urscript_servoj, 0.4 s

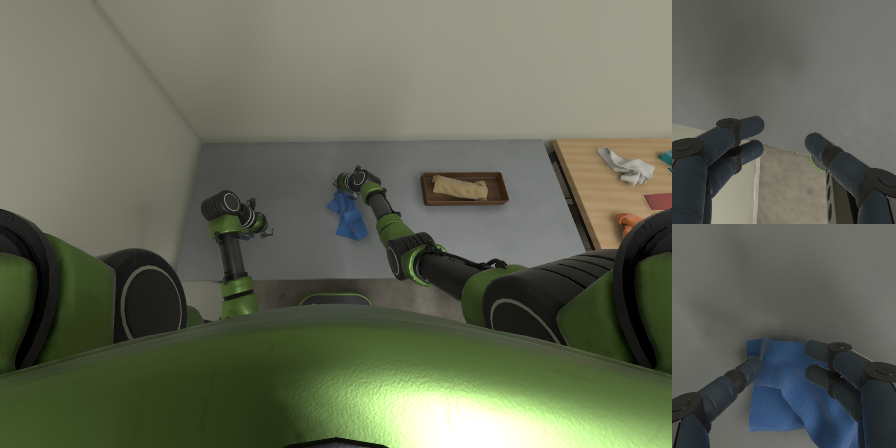R joints -14 18 51 45 -37 101, 607 -45 850, 21 0 -98, -48 -87 -10, 35, tips 0 -27 145, 12 25 147, -12 25 146. L joints 16 -14 114 27 -106 82, 364 285 982, 0 24 -97, 2 -97 -24, 34, tips 0 26 146, 12 -25 146, -12 -25 147. Torso joints 822. Base. Head 0 69. Camera 90 1 1802, 36 0 -93, 0 -100 0
servoj([-0.2508, 0.3190, 0.8867, 0.7837, -0.6508, 1.7568]) # right
rq_move(185) # right
set_thumb([0.000, -0.027, 0.145]) # right
set_index([0.012, 0.025, 0.147]) # right
set_middle([-0.012, 0.025, 0.146]) # right
servoj([0.2753, -0.2360, 1.9901, 0.4627, -1.8444, 1.4240]) # left
rq_move(186) # left
set_thumb([0.000, 0.026, 0.146]) # left
set_index([0.012, -0.025, 0.146]) # left
set_middle([-0.012, -0.025, 0.147]) # left
set_torso([0.822])
set_base([0.000, 0.000, 0.0000])
set_head([-0.0005, 1.2001])

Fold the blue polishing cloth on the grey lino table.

servoj([-0.2131, 0.2871, 1.0861, 0.6801, -0.8553, 1.8749]) # right
rq_move(185) # left
set_index([0.012, -0.026, 0.147]) # left
set_head([0.0016, 1.1998])
